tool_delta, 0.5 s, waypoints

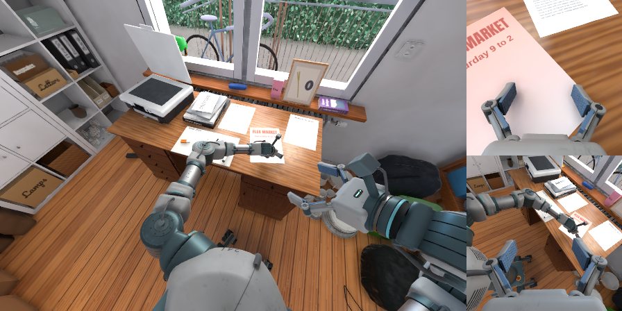R 166 333 158, -48 57 67, 76 -12 64, 96. L 263 804 586, 48 74 48, 71 0 -71, 96. Base. Camera 813, 0 82 57, 100 0 0

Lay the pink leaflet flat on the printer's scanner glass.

R500501502500500500500 L497500503499499499500 B457462499
